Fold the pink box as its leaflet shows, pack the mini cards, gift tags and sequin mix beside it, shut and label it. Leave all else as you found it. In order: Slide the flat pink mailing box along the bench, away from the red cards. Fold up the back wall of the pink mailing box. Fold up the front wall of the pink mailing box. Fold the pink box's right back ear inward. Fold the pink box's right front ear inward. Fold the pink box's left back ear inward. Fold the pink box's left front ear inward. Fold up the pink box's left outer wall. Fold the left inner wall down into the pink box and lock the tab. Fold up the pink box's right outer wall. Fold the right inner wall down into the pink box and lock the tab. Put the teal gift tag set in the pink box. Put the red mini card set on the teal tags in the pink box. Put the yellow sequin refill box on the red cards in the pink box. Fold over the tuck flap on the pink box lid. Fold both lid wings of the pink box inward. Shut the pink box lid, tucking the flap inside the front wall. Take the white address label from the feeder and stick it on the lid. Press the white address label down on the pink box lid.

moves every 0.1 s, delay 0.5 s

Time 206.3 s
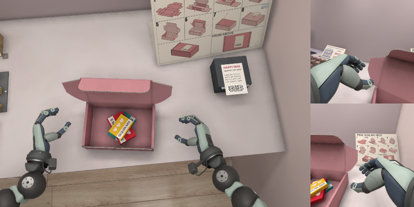C575 R522711286428562532531487594040t513513605i518566605m504565605r490567603e577653190 L429704292561542567567517428040t513487604i518434605m504434605r490434602e365676196

R500498516497512514500 L497499523492501485500
R498498516497512514500 L501498523495500491500
R498498515497512514500 L502498523
R498497515497512514500 L503498523
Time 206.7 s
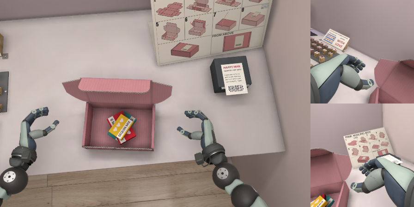C575 R525708292424546545552502586040t513513605i518566605m504565605r490567603e576656191 L420706295572531562568487428040t513487604i517434605m504434605r490434602e362676191

R499498515497512513500 L504499522
R499498515498508508500 L507499521
R499499515 L511498519
R499499515 L517498512
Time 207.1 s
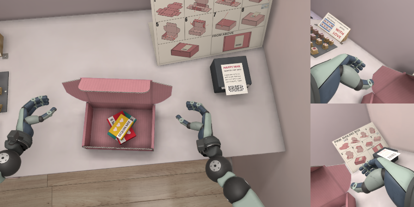C575 R524707300425532557564518575040t513513605i518566605m504565605r490567603e573659195 L419706306577525559564472429040t513487604i517434605m504434605r490434602e366676197

R499499515 L522498505
R496499513 L524499500
R492499511 L523499499
R489499508 L515499498
